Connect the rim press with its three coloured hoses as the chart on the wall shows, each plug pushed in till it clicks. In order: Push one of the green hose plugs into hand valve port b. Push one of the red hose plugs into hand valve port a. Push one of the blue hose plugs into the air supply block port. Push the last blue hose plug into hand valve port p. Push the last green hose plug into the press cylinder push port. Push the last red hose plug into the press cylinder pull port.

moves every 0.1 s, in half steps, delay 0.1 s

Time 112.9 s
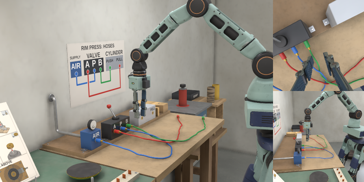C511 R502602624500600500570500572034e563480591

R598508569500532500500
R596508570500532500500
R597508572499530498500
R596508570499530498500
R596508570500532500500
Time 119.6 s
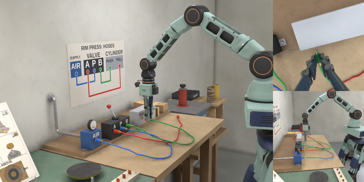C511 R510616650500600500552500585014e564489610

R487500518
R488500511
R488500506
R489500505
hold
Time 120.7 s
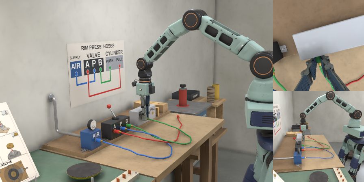C511 R506616654500600500552500585014e562493612

R457500526506500508500
R457500526
R471500517504500507500
R485500510503500505500
R495500503502500504500
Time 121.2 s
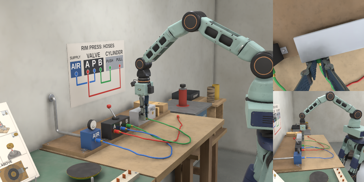C511 R505616655500600500552500585014e561495612

R502500499501500502500
R504500498
hold
hold
R504500498500500500520
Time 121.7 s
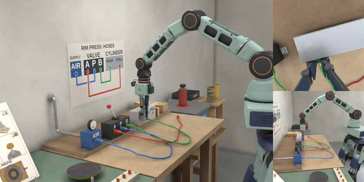C511 R505616655500600500552500585014e562494612

hold
hold
hold
hold
hold
R505470497
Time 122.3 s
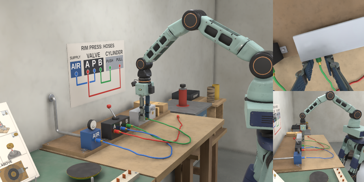C511 R506616655500600500552500585034e562493612

R515440499500504500500
R539434520500522500500
R563450544500540500500
R577476568500550500500
R581500576500554500500
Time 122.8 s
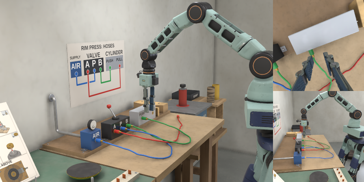C511 R513603659500600501565500576034e569485610

R581516580497556499500
R582518582499556498500
R582516582500556500500
R581514580500556500500
R584514581500556500500
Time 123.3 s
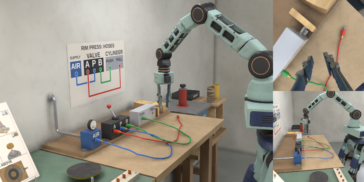C511 R535606680500600500594500534034e575486619

R578514579502552499500
R567512565502538499500
R550510551500522500500
R528504528500510500500
R509502509
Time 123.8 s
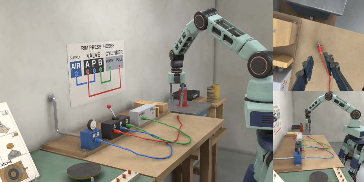C511 R553609698500600500600500496034e580493630

hold
hold
R498540496
R499580494
R499588494
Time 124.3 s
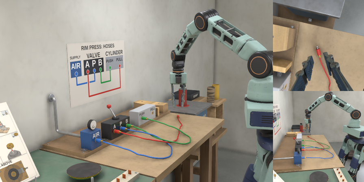C511 R555612700500600500600500493034e580494631

R499564498503500501500
R500540500
R500520500
R501508502
R501510502500500500490
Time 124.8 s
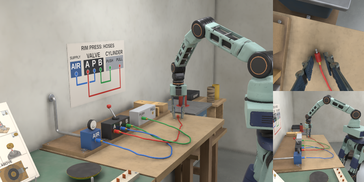C511 R555627699500600500600500493034e578502635

R501510502500500500490
R500510500500500500490
R498508501500500500490
R497508499500500500490
R499508498500500500490
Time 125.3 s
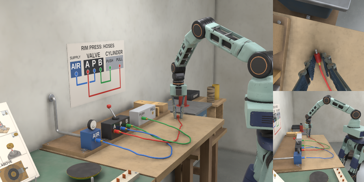C511 R555627700500600500600500493020e578503635

R499508498500500500492
R499506498500500500493
R499506498500500500493
hold
hold
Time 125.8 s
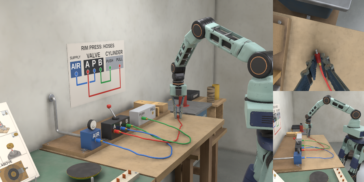C511 R555627700500600500600500493014e578502635

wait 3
R499486498500498500500
R496462497500494500500
R489438496500478500500
R482430491499460498500
R474440484499450498500
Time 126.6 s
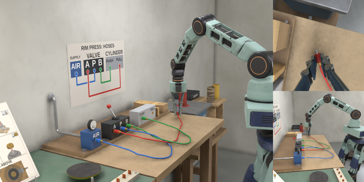C511 R554622699500600501600500497014e579498633

R469454475500448500500
R467468465500448500500
R468476458499450498500
R467486452499448498500
R467490452500448500500
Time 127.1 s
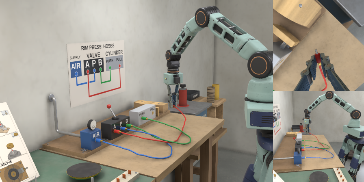C511 R546608691500600501589500546014e580489627

R468494449498448501500
R463498449497450499500
R449514452499458498500
R437530456500470500500
R441542476500484500500
